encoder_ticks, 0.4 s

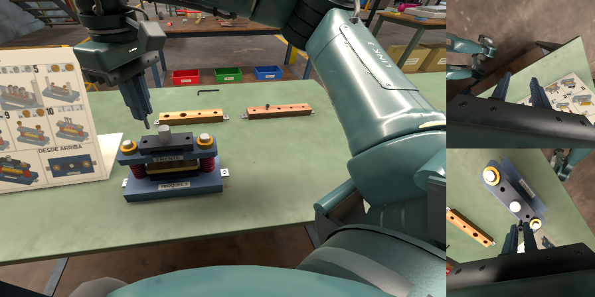R joints 113 25 -88 91 -69 102 -148, 441 -78 192, 0 -1 -100, -59 81 -1, 12. L joints 137 65 -107 99 113 -113 -35, 389 360 238, 0 0 -100, 94 34 0, 40. Torso joints 297. Base. Head -32 43. Camera 100 -44 381, 62 -39 -68, -53 -85 0
3333,2331,1046,3085,1263,3204,369,12,3602,2792,833,3172,3336,765,1654,40,297,0,0,2048,1684,2537

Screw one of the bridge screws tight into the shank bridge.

3315,2318,1052,3110,1256,3183,354,0,3601,2792,833,3173,3336,765,1654,40,297,0,0,2048,1684,2537
